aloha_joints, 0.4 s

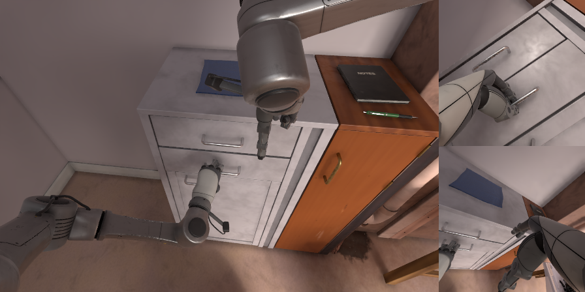R joints 114 44 -91 120 -101 91 -59, 491 -57 349, 1 -3 -100, 91 -41 2, 104, tips 9 -10 133, 25 112 135, 7 113 136, -11 44 71. L joints 34 35 -88 94 -60 -76 119, 586 68 59, 80 -9 -59, -59 6 -81, 0, tips 17 -41 134, 24 -57 133, 6 -55 132, -11 -47 60. Torso joints 702. Camera 135 10 685, 67 8 -74, 12 -99 0
[0.595, 0.617, -1.541, 1.646, -1.056, -1.319, 2.075, 0.00, 0.017, -0.041, 0.134, 0.024, -0.057, 0.133, 0.006, -0.055, 0.132, -0.011, -0.047, 0.060, 1.989, 0.767, -1.593, 2.087, -1.758, 1.581, -1.022, 1.00, 0.009, -0.010, 0.133, 0.025, 0.112, 0.135, 0.007, 0.113, 0.136, -0.011, 0.044, 0.071, 0.702]

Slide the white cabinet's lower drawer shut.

[0.602, 0.616, -1.534, 1.639, -1.049, -1.308, 2.075, 0.00, 0.018, -0.058, 0.128, 0.024, -0.056, 0.133, 0.006, -0.054, 0.132, -0.011, -0.046, 0.060, 1.988, 0.767, -1.594, 2.087, -1.759, 1.580, -1.021, 1.00, 0.009, -0.010, 0.133, 0.026, 0.112, 0.136, 0.007, 0.113, 0.135, -0.011, 0.043, 0.071, 0.703]
